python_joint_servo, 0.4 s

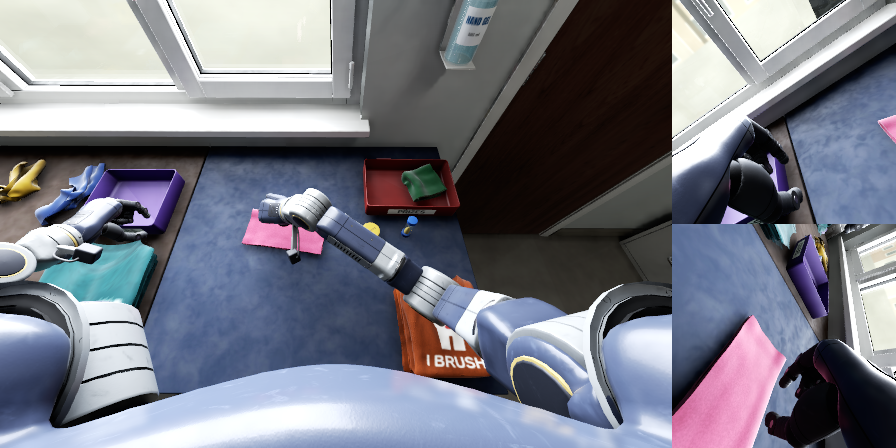R joints -12 29 -44 82 17 -57 -32, 456 161 78, 43 -3 -90, 14 99 3, 18, tips 15 24 124, 16 70 125, 6 44 74, -10 41 66, -22 39 60. L joints -57 -62 87 106 88 -46 -26, 378 457 183, 29 -10 -95, -96 0 -29, 17, tips 15 -24 125, 15 -70 125, 6 -43 74, -10 -40 66, -22 -39 59. Torso joints 593. Base. Head 0 60. Camera 98 2 677, 50 0 -87, 0 -100 0
right.servo_j([-0.213, 0.508, -0.775, 1.428, 0.290, -0.996, -0.561])
right.gripper.move(0.018)
right.move_thumb(0.015, 0.024, 0.124)
right.move_index(0.016, 0.070, 0.125)
right.move_middle(0.006, 0.044, 0.074)
right.move_ring(-0.010, 0.041, 0.066)
right.move_little(-0.022, 0.039, 0.060)
left.servo_j([-0.989, -1.076, 1.510, 1.858, 1.537, -0.797, -0.453])
left.gripper.move(0.017)
left.move_thumb(0.015, -0.024, 0.125)
left.move_index(0.015, -0.070, 0.125)
left.move_middle(0.006, -0.043, 0.074)
left.move_ring(-0.010, -0.040, 0.066)
left.move_little(-0.022, -0.039, 0.059)
torso.move(0.593)
base.move(0.000, 0.000, 0.000)
head.move(0.001, 1.051)

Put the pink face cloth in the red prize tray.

right.servo_j([-0.213, 0.502, -0.776, 1.419, 0.287, -0.984, -0.564])
right.gripper.move(0.039)
right.move_thumb(0.015, 0.007, 0.124)
right.move_index(0.016, 0.087, 0.125)
right.move_ring(-0.010, 0.041, 0.065)
left.servo_j([-0.989, -1.075, 1.509, 1.856, 1.538, -0.797, -0.456])
left.gripper.move(0.018)
left.move_thumb(0.015, -0.024, 0.124)
left.move_middle(0.006, -0.044, 0.074)
left.move_little(-0.021, -0.039, 0.059)
